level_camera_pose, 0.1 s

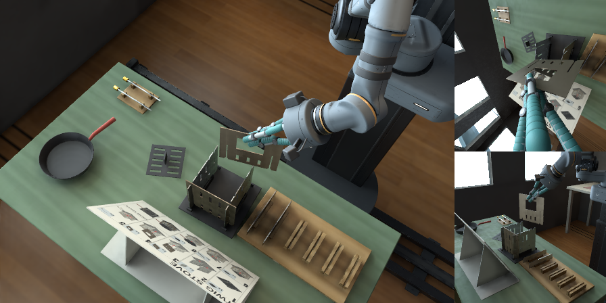R 85 869 522, -67 72 19, 74 60 31, 7. Base. Camera 1960, 3 87 49, 100 -3 0
R521717381433572519574560531007 B500500500

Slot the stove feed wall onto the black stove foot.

R516717386436572529577561520000
